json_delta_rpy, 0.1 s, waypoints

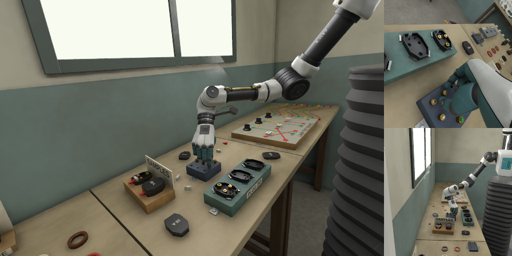R 435 -349 51, 0 0 -100, 50 87 0, 10, tips 15 29 124, 15 64 126, 6 43 74, -10 40 66, -21 39 60. Base. Camera 639 215 375, -25 -92 -30, -95 28 -9

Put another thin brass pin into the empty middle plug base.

{"arm": {"position": {"x": -0.4, "y": 0.2, "z": -0.1}, "rotation": {"roll": 0.1, "pitch": 0.2, "yaw": -0.7}, "grip": 0.05, "thumb": {"thumb_x": 0.0, "thumb_y": 4.0, "thumb_z": 0.0}, "index": {"index_x": 0.0, "index_y": -6.0, "index_z": 0.0}, "middle": {"middle_x": 0.8, "middle_y": -0.6, "middle_z": -0.4}, "ring": {"ring_x": 0.0, "ring_y": 0.1, "ring_z": -0.7}, "little": {"little_x": 0.2, "little_y": 0.0, "little_z": 0.1}}, "base": {"forward": 0.2, "left": -0.3, "turn_left": 0.1}}
